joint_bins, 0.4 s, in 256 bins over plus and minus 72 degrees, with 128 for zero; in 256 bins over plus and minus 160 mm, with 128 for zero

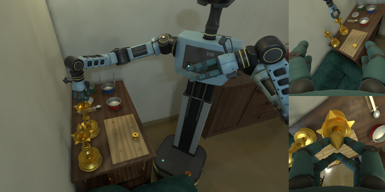R joints 57 54 -33 61 58 -106 153, 520 -507 284, -3 0 -100, -94 -34 3, 21, tips 19 -18 130, 19 20 131, -19 5 126, -19 -5 126. L joints 66 40 -26 117 -79 82 -125, 425 48 571, 19 -83 -53, -91 6 -42, 112, tips 19 66 131, 19 -66 131, -19 -66 131, -19 66 131. Torso joints 812. Base. Camera 980 154 867, -69 -40 -60, -52 86 2

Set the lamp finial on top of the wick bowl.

124 116 150 123 107 122 155 15 128 128 128 128 128 128 128 128 128 128 128 128 128 128 128 128 128 128 128 255 128 128 128 128 128 128 128 128 128 128 128 128 128 128 128 128
